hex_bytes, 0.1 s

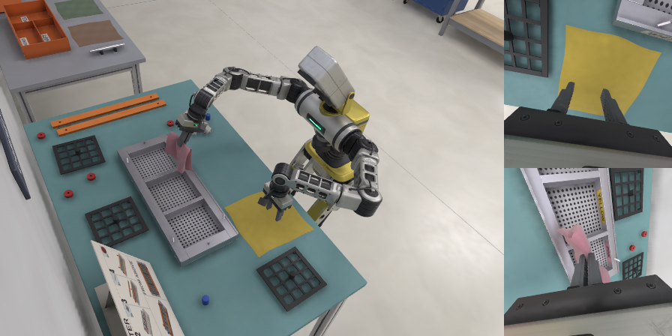R -175 1076 1116, -39 89 -25, -75 -46 -48, 4. L 190 1145 858, 0 100 0, -54 0 84, 50. Base. Camera 1267, 7 73 68, 100 -9 0

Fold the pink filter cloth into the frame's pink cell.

78B8608427AE8007FEFF08008008008008008008C6800800800
